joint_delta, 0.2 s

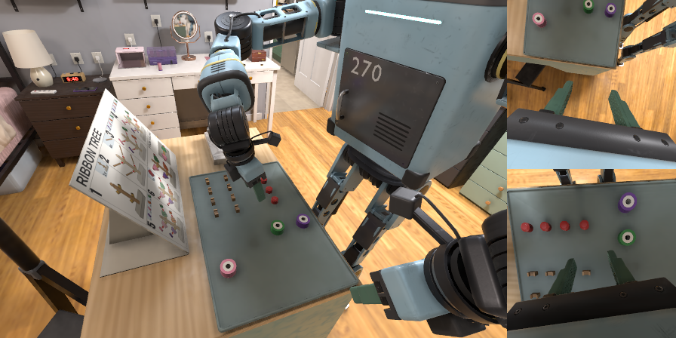R joints 92 13 -108 81 103 -75 63, 403 -34 92, -31 3 -95, -2 100 4, 54. L joints 67 68 -62 108 99 -83 111, 391 316 193, -9 -37 -93, -97 25 -1, 63. Torso joints 510. Base. Camera 637 368 530, -39 -68 -62, -88 47 4

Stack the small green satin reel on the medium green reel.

R487420498454493494552500 B500500500
